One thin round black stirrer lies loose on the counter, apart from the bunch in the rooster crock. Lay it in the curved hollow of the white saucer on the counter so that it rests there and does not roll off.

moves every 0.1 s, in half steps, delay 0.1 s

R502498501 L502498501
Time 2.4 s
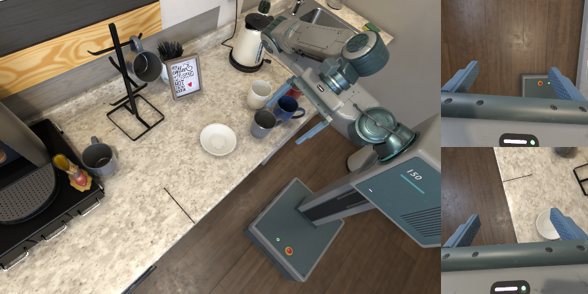C561 R555613327446578469445495583110e567617418 L674662165469594482437494577110e776582184

R502496501e500498500 L502494501
R503488502e498490499 L502488501e500488500
R503476502e497480498 L502476501e500478500
R502462501e498466499 L502462501e500466500
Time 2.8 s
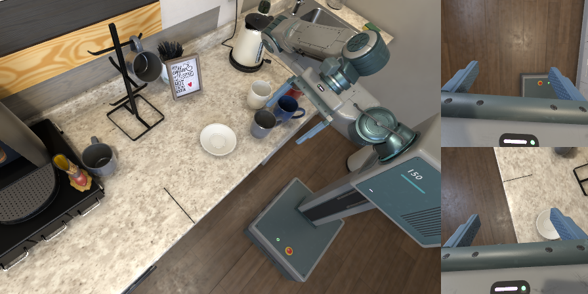C561 R555612326446578469445495583110e567617419 L674661165469594482437494577110e776582184

R502448501e518436513 L502450501e500452500
R502436501e549400531 L503438502e500440503
R503428502e571376542 L503430502e499434504
R504430501e558388532 L503430502e499434504
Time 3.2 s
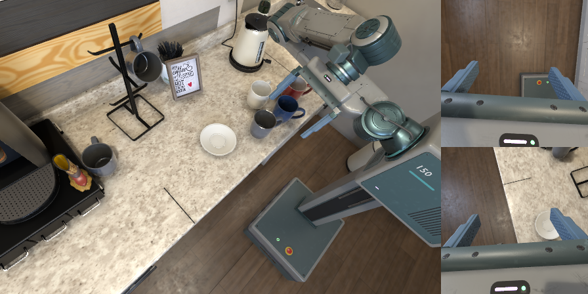C561 R555604326446578469445495583110e570607420 L673653164469594482437494577110e776575184

R504434501e531414515 L503434502e498436503
R503440500e509434504 L502440501e499440502
R498442499e502442501 L498442499e500442500
R499444502e491454496 L500444500e501446498
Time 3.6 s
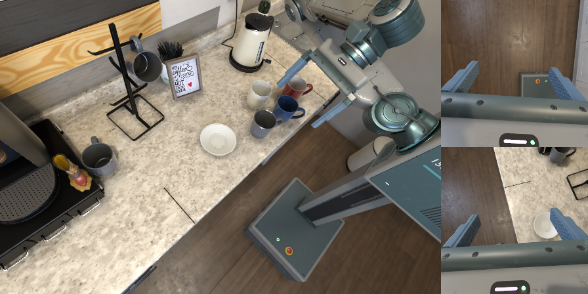C561 R555593327446578469445495583110e577591424 L674642165469593482437494577110e776564185

R500442503e494450498 L502444501e500446500
R503444502e489456495 L503444502e501448498
R503442502e498446499 L503442502e500446500
R504442501e502442501 L503442502e500444500
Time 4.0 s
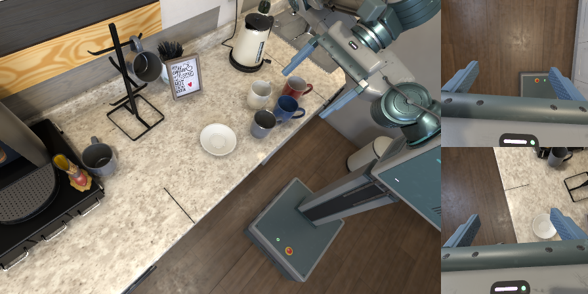C561 R555584327446578469445495583110e576583424 L674633165469594482437494577110e776556185

R502442501e502442501 L502442501e498442499
R502442501e498444499 L502442501e498442499
R502442501e498444499 L502442501e498442499
R502442501e500444500 L502442501e500442500
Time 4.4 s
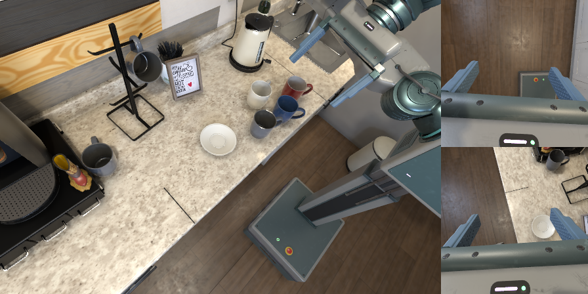C561 R555575326446578469445495583110e576573424 L674624165469594482437494577110e776546185

R503442502e497448498 L502442501e500444500
R503442502e500446500 L503442502e500444500
R503444502e494450498 L503444502e500446500
R503448502e480464490 L502448501e500448497
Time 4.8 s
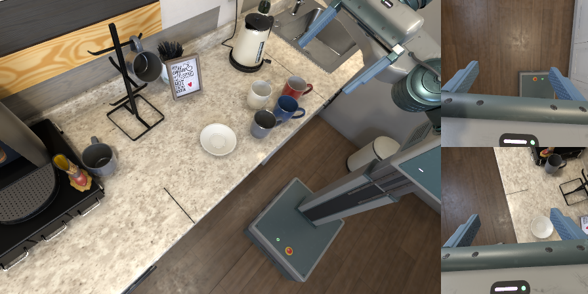C561 R555566326446578469445495583110e576564424 L674615165469594482437494577110e776537185

R502456501e424516455 L502456501e497454493
R502468501e430522457 L502468501e499466494
hold
hold
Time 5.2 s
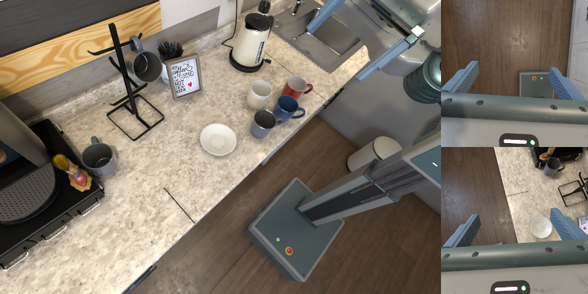C561 R555559326446578468445496583110e568563419 L674608165469594482437494577110e776529184

hold
hold
hold
L503496502
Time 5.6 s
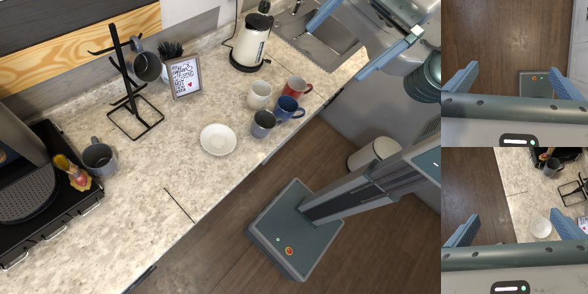C561 R555559326446578469445495583110e567563418 L674608165469594482437494577110e776529184

hold
R489496492497496500500
R473490473491492499500e477518481
R449484448483484500500
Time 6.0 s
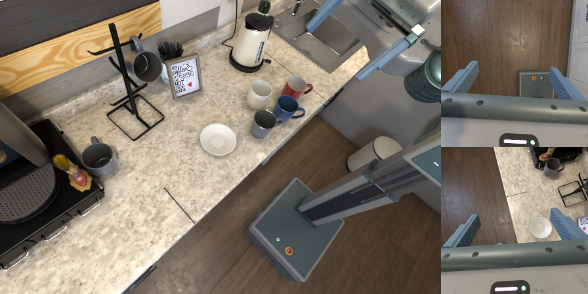C561 R554559326447578468444496583110e566564418 L674608165469594482437494577110e776528184

R422478426477478501500e462534467
R403480412472472502500e475518480
R391482409469472502500e480524480
R384488411466474505500e480528480
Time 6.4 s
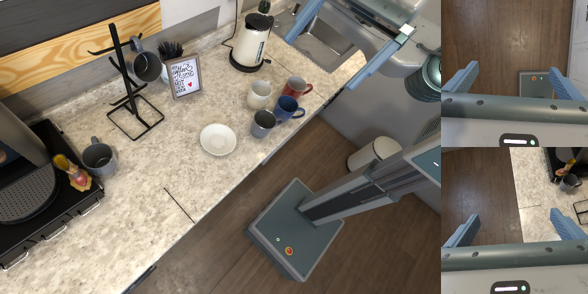C561 R542556314452574452434506575110e560569413 L674608164469594482437494577110e776528184

R382494414466476510500e464556461
R379504415466478513500e463570456
R378512416465478514500e460584449
R377522421465480514500
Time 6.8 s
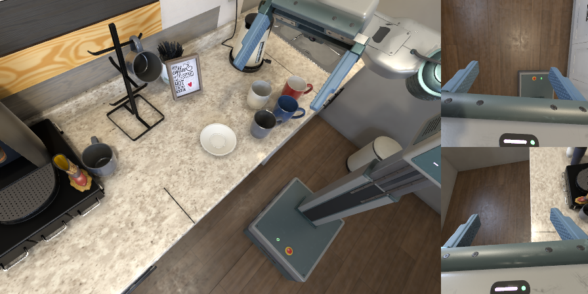C561 R523556299458561433424516563110e556576408 L674608165469594482437494577110e776529184

R379532425464482516500
R382542432463486517500
R385550437460488521500
R389560445460492521500
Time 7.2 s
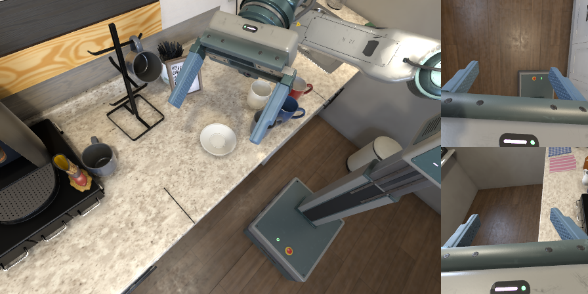C561 R503562286461543418417521551110e551591399 L673608164469594482437494577110e776529184

R393570450459494522500
R399582459458500521500
R403594467458504521500
R409602476459512519500
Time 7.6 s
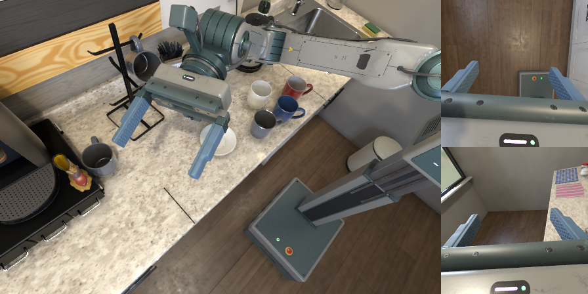C561 R485574278461519410412522543110e551607392 L674608165469594482437494577110e776529184

R417608485462518519500
R426612493463526517500
R436616500464532516500
R445616507468538514500
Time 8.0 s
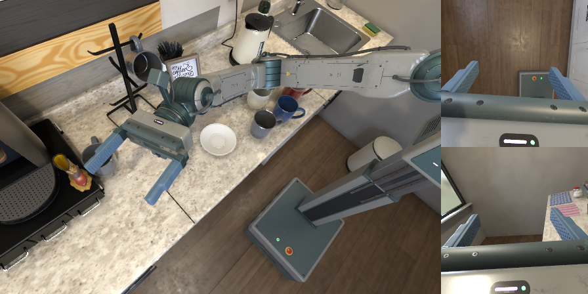C561 R471592275451494413414523546110e556625384 L673608165469594482437494577110e776529184

R453612510473542510500
R462608515477544508500
R469602515479544505500
R477596518482546502500
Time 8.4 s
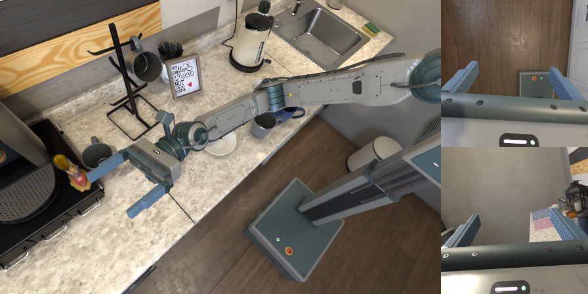C561 R463610276434478428425527561110e565641375 L674608165469594482437494577110e776529184

R484594518485548497500
R490590517490550493500
R495588516493550490500
R502584514495550486500
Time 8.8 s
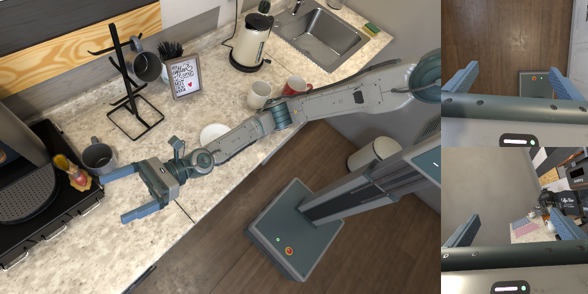C561 R460626279417474450444533576110e573653365 L674608165469594482437494577110e776529184

R508580513496548485500
R512576511498548482500
R516574512498546479500
R522572511500544476500
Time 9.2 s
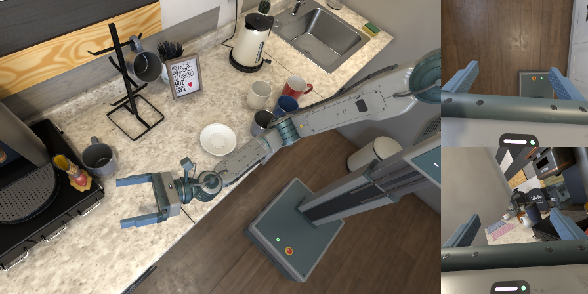C561 R461639280405481475470538587110e581660354 L674608164469594482437494577110e776529184

R526572512500542473500
R530572509501540471485
R533572509501540468500
R539572508502538467470
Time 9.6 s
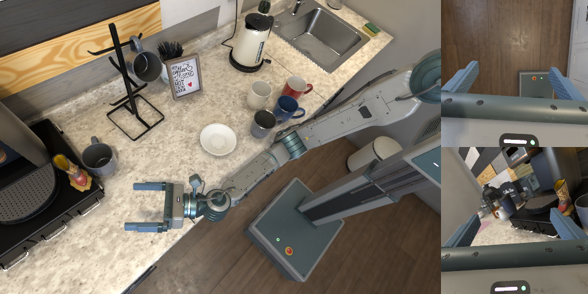C561 R465651282400496499497541591110e587665343 L674608164469594482437494577110e776529184

R543572509503536465500
R547572510503536465461
R550570509503534462500
R556570508503534462485
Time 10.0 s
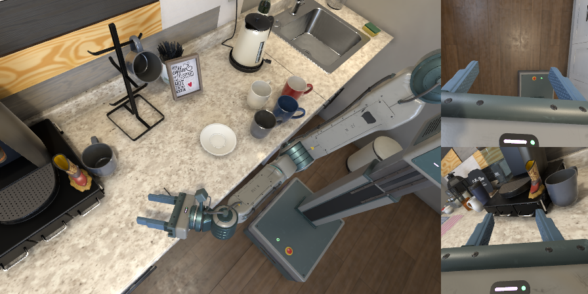C561 R472664283403515519524537590065e592667334 L674608164469594482437494577110e776529184

R560570509504532461500
R566570508504532461500
R570566509505530459500
R574564507505530459500
